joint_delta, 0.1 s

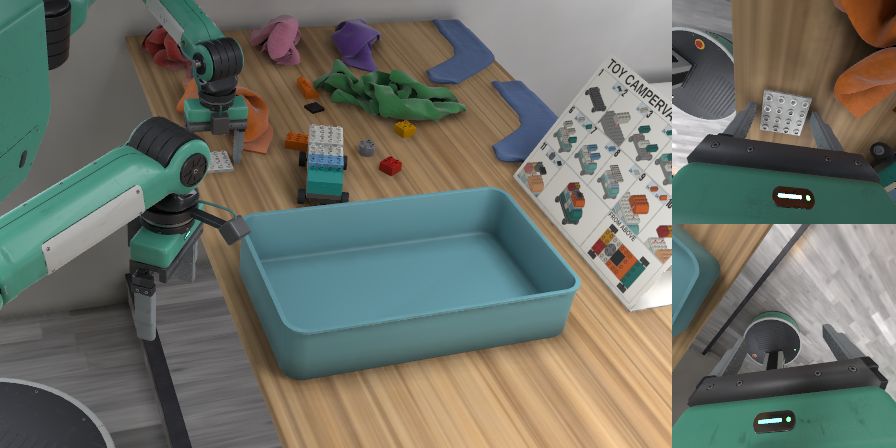R joints 105 48 -88 114 -76 98 -113, 505 -204 227, 0 0 -100, 0 -100 0, 110. L joints 84 102 -102 136 -102 77 -20, 312 452 12, -1 0 -100, 82 57 -1, 79. Torso joints 570. Base. Camera 891 -1080 1025, -17 80 -57, 96 27 10

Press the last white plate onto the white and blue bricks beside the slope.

R500499500499500500500500 L498499497498497496500501 B500500500
